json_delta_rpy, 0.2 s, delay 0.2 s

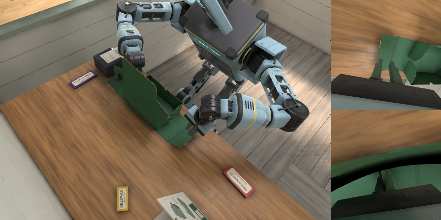R 568 -110 16, 11 0 -99, 0 -100 0, 2. L 543 254 90, 3 -22 -98, 2 -98 22, 20. Base. Camera 1018 526 939, -44 -40 -81, -73 67 7

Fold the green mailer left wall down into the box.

{"right": {"grip": 0.00}, "left": {"position": {"x": 1.7, "y": 7.1, "z": -31.0}, "rotation": {"roll": -6.7, "pitch": -1.2, "yaw": 0.5}, "grip": 0.00}}
